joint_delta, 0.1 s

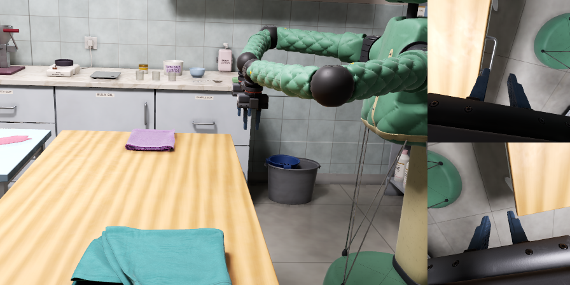R joints 94 45 -100 119 88 -82 -15, 655 -130 908, 0 0 -100, 100 0 0, 31. L joints 88 40 -94 118 86 -86 -12, 656 86 907, 0 0 -100, -100 0 0, 33. Torso joints 619. Base. Camera 937 1904 1375, -8 -96 -28, -100 7 4

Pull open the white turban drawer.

R498499499496501501497500 L499498499496500501497500 B460505499
